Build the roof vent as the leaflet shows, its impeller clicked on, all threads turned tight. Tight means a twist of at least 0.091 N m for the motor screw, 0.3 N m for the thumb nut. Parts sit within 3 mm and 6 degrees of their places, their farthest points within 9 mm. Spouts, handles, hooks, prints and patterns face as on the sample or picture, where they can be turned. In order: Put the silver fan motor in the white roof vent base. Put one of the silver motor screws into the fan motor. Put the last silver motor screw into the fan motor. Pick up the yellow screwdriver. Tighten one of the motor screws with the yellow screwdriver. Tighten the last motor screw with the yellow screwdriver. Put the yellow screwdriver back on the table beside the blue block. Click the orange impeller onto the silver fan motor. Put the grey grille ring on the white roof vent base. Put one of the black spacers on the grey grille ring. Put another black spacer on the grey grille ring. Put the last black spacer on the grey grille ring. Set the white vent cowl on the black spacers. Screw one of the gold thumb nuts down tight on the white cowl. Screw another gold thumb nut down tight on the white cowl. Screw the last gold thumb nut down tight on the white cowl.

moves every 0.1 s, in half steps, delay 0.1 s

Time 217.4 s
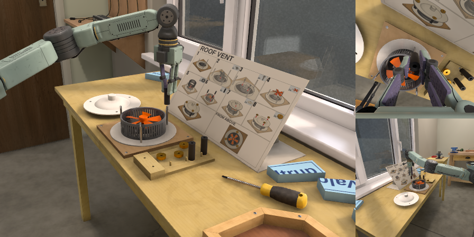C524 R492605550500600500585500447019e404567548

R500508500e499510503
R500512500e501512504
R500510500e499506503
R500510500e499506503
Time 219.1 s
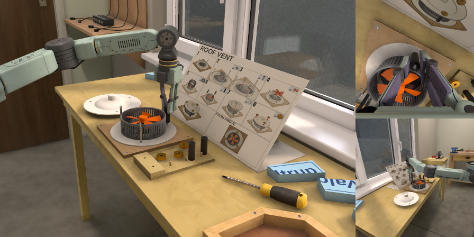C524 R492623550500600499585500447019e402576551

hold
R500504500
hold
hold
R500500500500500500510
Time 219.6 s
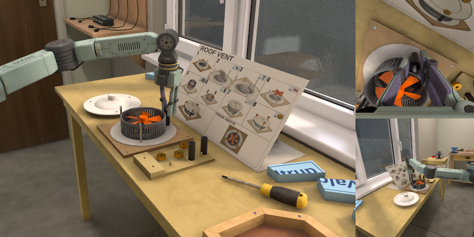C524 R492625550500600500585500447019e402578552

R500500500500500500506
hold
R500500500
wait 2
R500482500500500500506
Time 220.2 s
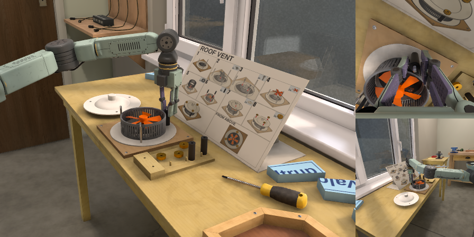C524 R492625550500600500585500447025e402578552

R500462500
R502446493501502497500
R504444480504506492500
R512458452508516480500
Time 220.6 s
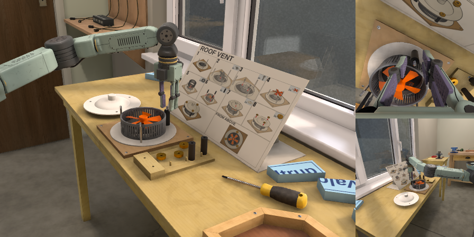C524 R492618550501600500584499446031e402574551

R518476425512524471500
R520492414515528468500
R521498409516528465500e477508514
R521502409519528467500e485514511
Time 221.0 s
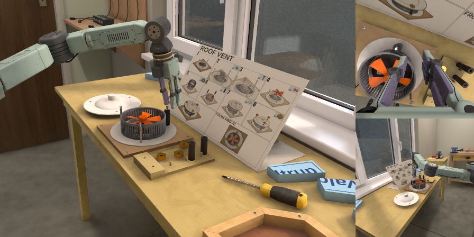C524 R495612536520598507574490433031e397571553

R521502409521528466500
R523504408523528467500
R522506411524526469500
R521506409526524469500
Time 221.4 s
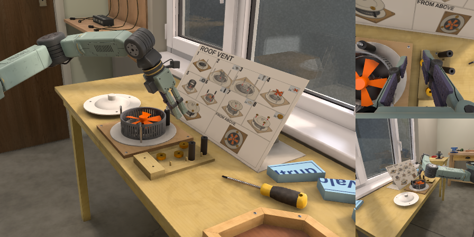C524 R500613516546587515555486417031e396573554

R520508412528524470500
R519510416529522472500
R516512426526518475500
R512514446517512482500
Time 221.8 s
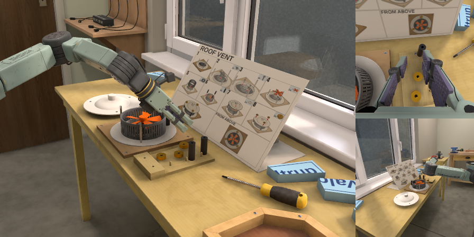C524 R504614499565573521538492408031e402571550

R508516466511508488500
R504510486506504494500
hold
R500500500
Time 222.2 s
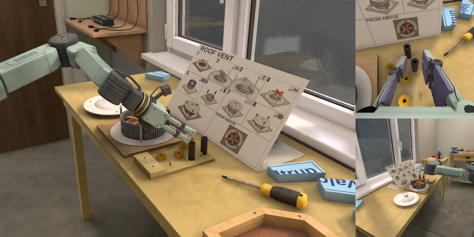C524 R506617488575561523530500405031e407572547

R500500500
R500502500
R503514501
R505528503
R507540502
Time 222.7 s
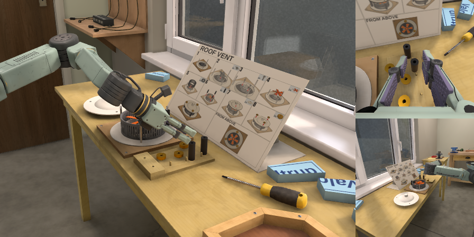C524 R506618488576561524530500405031e407573547

R509542501
R507532502
R503520503
R501510502
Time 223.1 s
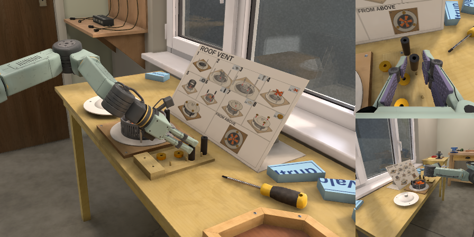C524 R508626488576561524530500405031e409578547

hold
hold
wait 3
R500498500
hold
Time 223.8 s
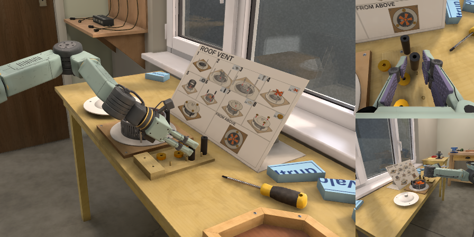C524 R508628489576561524530500405031e409579547

hold
hold
R500500500500500500477
hold
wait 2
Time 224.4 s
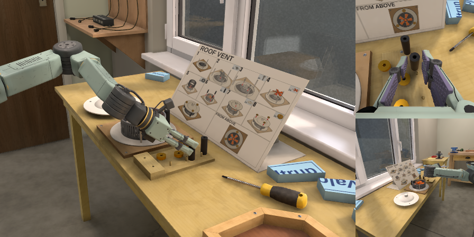C524 R508627489576561524530500405027e409578547

hold
hold
hold
hold
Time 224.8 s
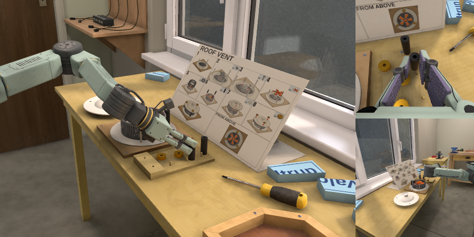C524 R508627489576561524530500405019e409578547

hold
hold
R500486500
R498468501500498500500
R486454509499490503500
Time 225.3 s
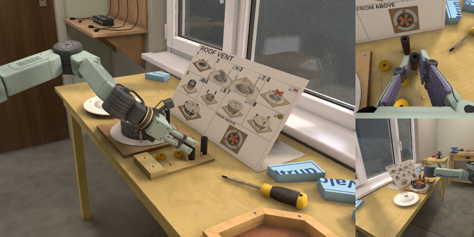C524 R508626489576561524530500405018e409578547

R470446518496482506500e491460497
R449446531496468508500e489454497
R433452541497458509500e490456495
R424458544498452507500
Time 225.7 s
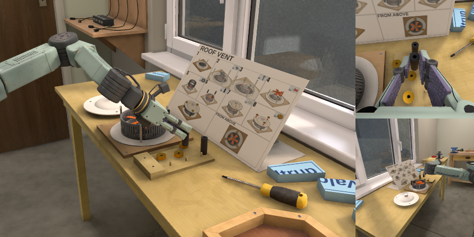C524 R501615493570564532543499410018e407570547

R421464542499450504500
R419466543503448501500
R421470542504450501500
R422476540508454498500e489450487
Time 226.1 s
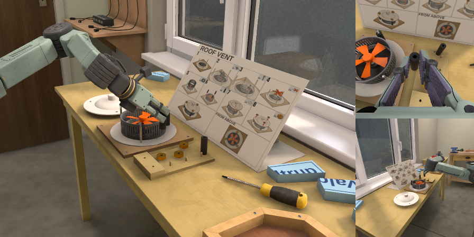C524 R487608501555566551568499427018e405563546

R429484535509458495500e488444483
R451500524507470496500e496470489
R475518512504484499500
R489516506502492499500
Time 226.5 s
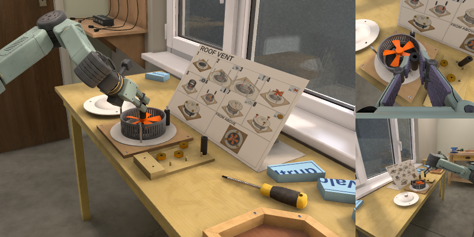C524 R470604509537562569588500453018e402555544

hold
hold
hold
R502504499
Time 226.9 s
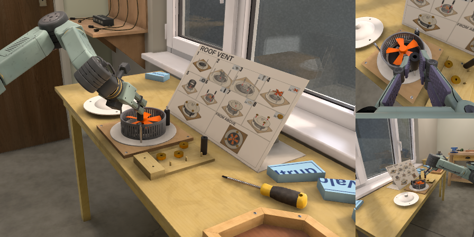C524 R469606510535561571590500456018e403555544

R501510497
R499512498
R500512500
R500512500
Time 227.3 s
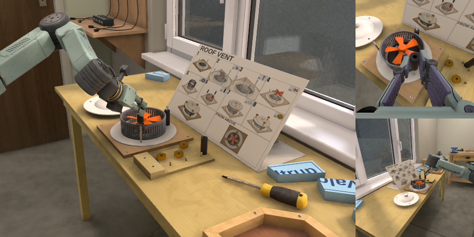C524 R469607509535561571590500456018e404556544

R500510500
R500506500
hold
hold
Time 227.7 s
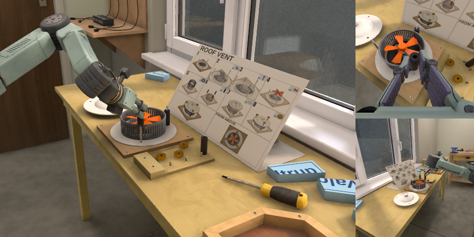C524 R469609509535561571590500456018e404557544

hold
R500516500
R499534498
R499544498e508502493
R500548500e507488489
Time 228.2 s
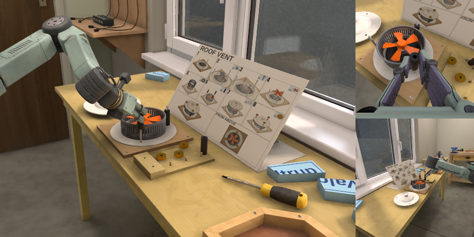C524 R469614509535561571590500456018e405558544

R500548500e509500495
R500544500e512514498
R500536500
R500520500
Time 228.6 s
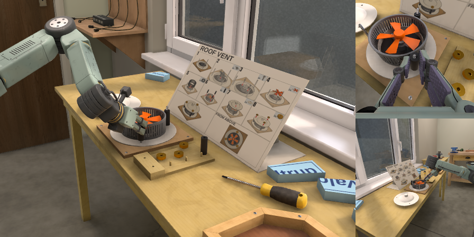C524 R469624509535561571590500456018e408559542

R500508500
R500502500
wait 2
R500500500500500500510
R500500500500500500506
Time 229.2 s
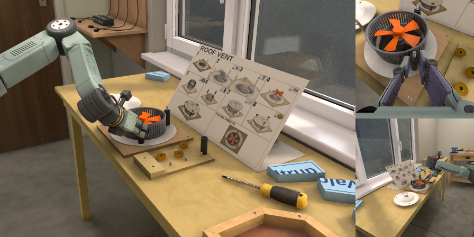C524 R469626509535561571590500456018e408560542

hold
hold
hold
hold
R496484495500500500506
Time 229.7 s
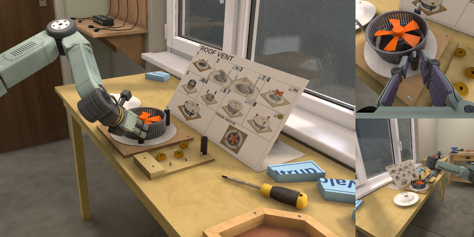C524 R469626509535561571590500456025e409560542

R494468487
R498452482498504501500
R510446480497510503500
R537460484494524506500
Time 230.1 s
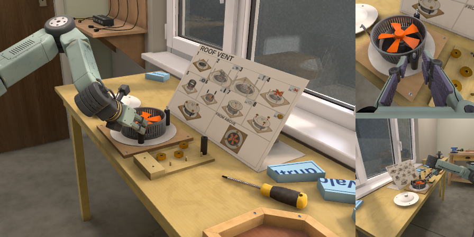C524 R469620507536561570589500455030e408557541

R567478487490538509500
R580488489490546508500
R582494488493548504500e482534529
R582498488496550501500e489556531
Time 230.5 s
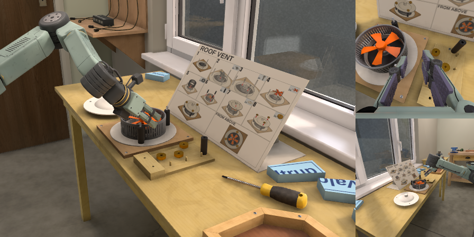C524 R481613504548568556575501434031e403556544

R584504487497550499500
R582504488498550494500
R582504488499550492500
R580508487503548489500
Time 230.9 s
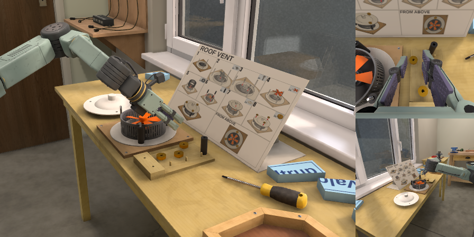C524 R498613501564569534547500412031e401565549

R574512489505544488500
R554516491505534488500
R532518496501520491500
R515514499501510496500
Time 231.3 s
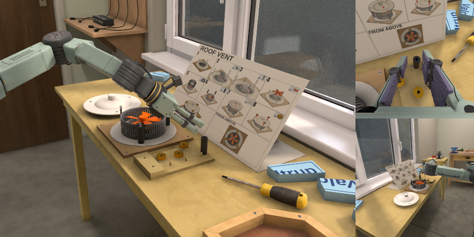C524 R514615498576563514518500402030e401572551

hold
hold
hold
hold
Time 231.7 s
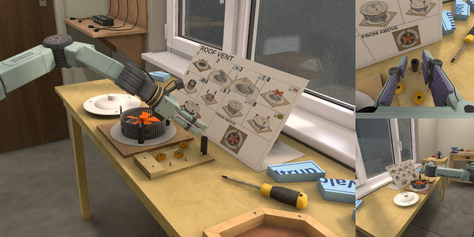C524 R515617498578561511514500401031e400574552

R504516499
R506530498
R508540499
R509542501
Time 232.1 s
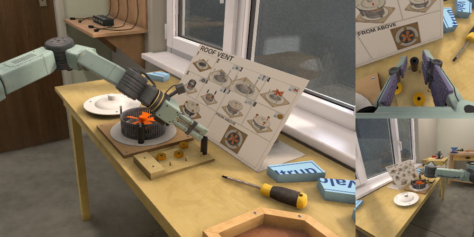C524 R516621498578561511514500401030e401576552

R507534502
R504522501
hold
hold
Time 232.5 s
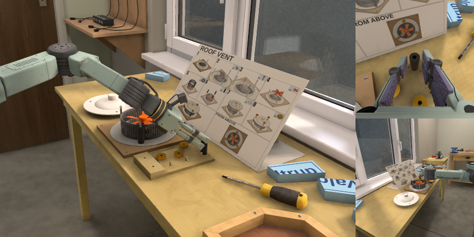C524 R518628498578561511514500401030e403581552

hold
R500500500500500500477
hold
hold
hold
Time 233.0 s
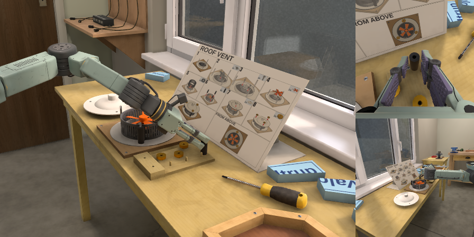C524 R518628498578561511514500401023e403581552

hold
hold
hold
hold
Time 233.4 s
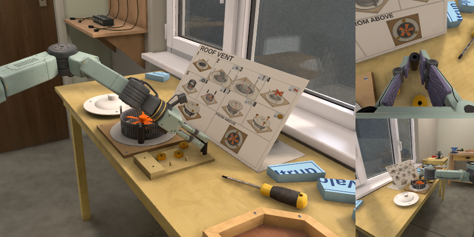C524 R518628498578561511514500401019e403581552

hold
hold
R500484500e499482498
R496466501
R479450513500504500500
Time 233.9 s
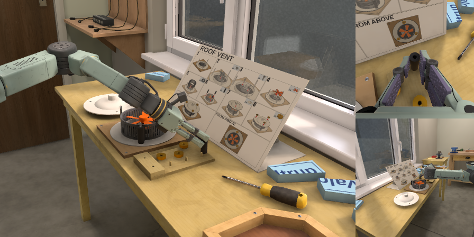C524 R518625498578561511514500401019e403580552

R459448530501506502500
R438450548501510502500
R423460554499512503500
R419468560499512503500e383476534
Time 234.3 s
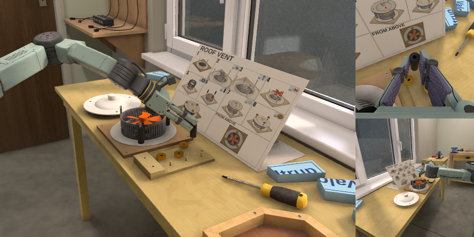C524 R507615506578562507508501400019e391573556

R419474560501514502500e378480527
R417478561500514500500e375484517
R415478561498514501500e373490510
R413478562498514501500
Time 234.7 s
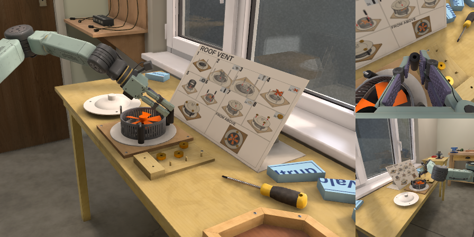C524 R489609519578562499499500400019e365569562

R413480562500514500500
R413482562500514500500
R415484561500514500500
R413486564500514500500
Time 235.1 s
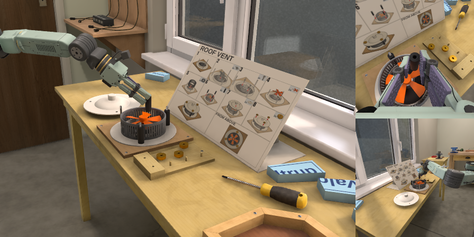C524 R472605530578562492490500401019e338570562

R413488564498514501500
R415494561497514499500
R423502554499512498500
R449514538500508500500
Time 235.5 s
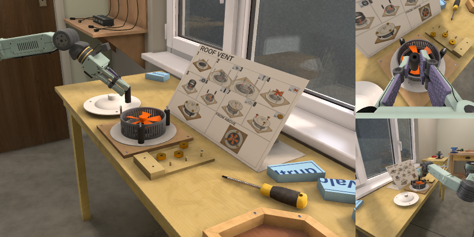C524 R452602545577561483479500402019e318583557

R475524521500506500500
R490520509
hold
hold
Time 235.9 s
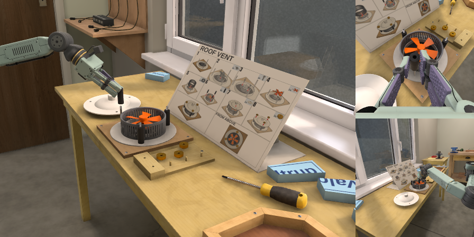C524 R446606549577561480475500403019e312591554

hold
R500504500
R500510500
R501512502
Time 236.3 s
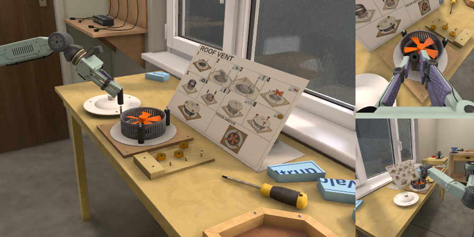C524 R446607549577561480475500403019e312591554

R501510502
R500510500
R499510498
R500506500
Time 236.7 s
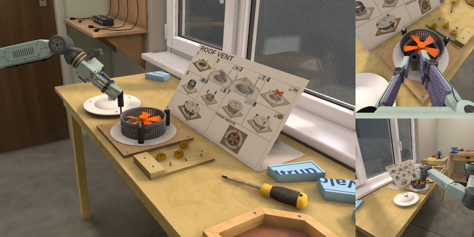C524 R446609549577561481475500403019e311592554

hold
R500500500
hold
R500504500
R500516500
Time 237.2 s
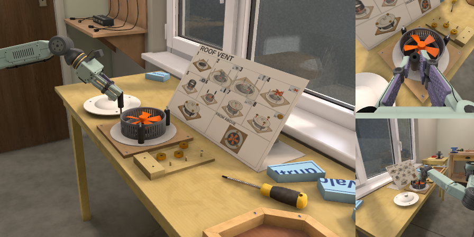C524 R446609549577561481475500403019e311593554

R500532500
R500542500
R500548500
R500548500
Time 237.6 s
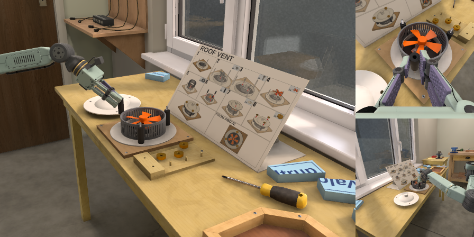C524 R446617549577561480475500403019e311596553

R500544500
R500534500
R500522500
R500510500
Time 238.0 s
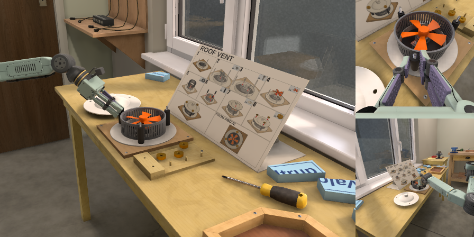C524 R446625549577561480475500403019e310601553

hold
hold
R500500500
R500500500500500500510
R500500500500500500506
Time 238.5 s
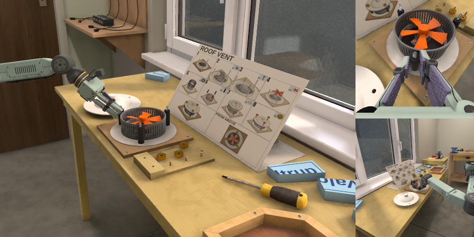C524 R446626549577561481475500403018e310601552

hold
hold
hold
hold
R492484502500500500520
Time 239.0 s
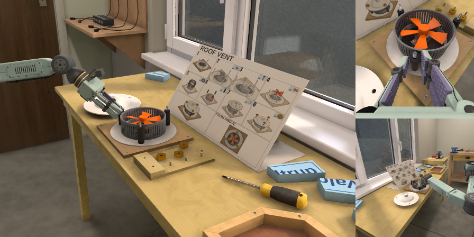C524 R446626549577561481475500403025e310601552

R485468505
R480456511501496502500
R478452522501492502500
R475462552499478504500
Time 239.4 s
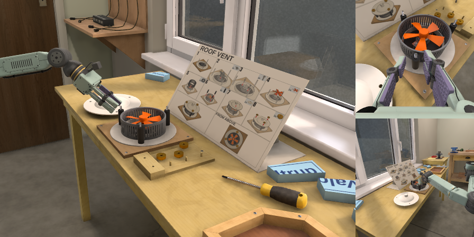C524 R444620550577561481476500403036e308598552

R473482578500466506500
R471492591502460506500
R468498596501458502500
R469500598502456499500
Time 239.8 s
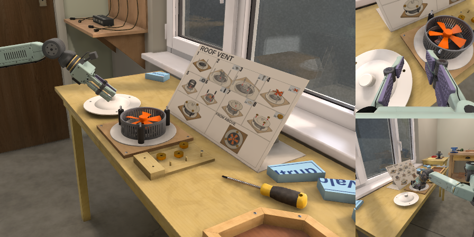C524 R437615568576565502502500400045e303590549

R469502594501458497500
R471506587503462495500
R474510576502466493500
R482514554502474493500
